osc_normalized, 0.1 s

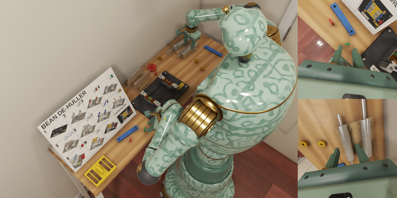R 457 -358 64, 0 -1 -100, 99 -16 0, 47. L 281 206 53, 41 25 -88, 53 -85 1, 29. Base. Camera -138 708 1286, 36 -42 -83, -76 -65 0

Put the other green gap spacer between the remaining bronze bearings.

[0.000, 0.000, 0.000, 0.000, 0.000, 0.000, 0.15, 0.030, 0.022, 0.006, -0.125, 0.197, -0.008, 0.47, 0.000, 0.000, 0.000]
